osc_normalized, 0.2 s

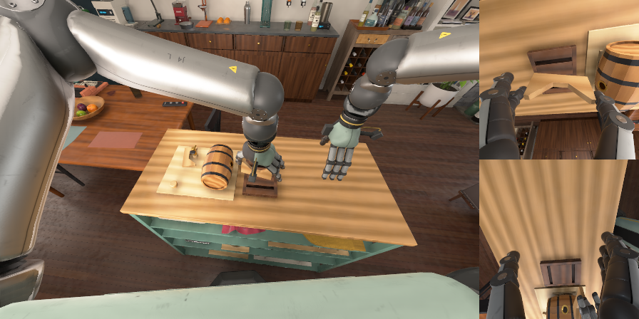R 479 -323 174, 0 0 -100, -99 17 0, 126, tips 0 -75 145, 23 74 147, 0 74 147, -23 74 147. L 470 -87 155, 23 -9 -97, 37 93 0, 104, tips 0 64 146, 23 -78 145, 0 -58 147, -23 -79 145. Base. Camera 132 -7 607, 63 -4 -77, -6 -100 0

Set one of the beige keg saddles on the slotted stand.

[0.000, 0.000, 0.000, 0.000, 0.000, 0.000, -1.00, 0.000, 0.000, 0.000, 0.000, 0.000, 0.000, 0.000, 0.000, 0.000, 0.000, 0.000, 0.000, -0.015, -0.103, -0.227, -0.005, -0.005, 0.220, -0.42, 0.000, 0.000, 0.000, 0.000, 0.000, 0.000, 0.000, 0.000, 0.000, 0.000, 0.000, 0.000, 0.000, 0.000, 0.000]
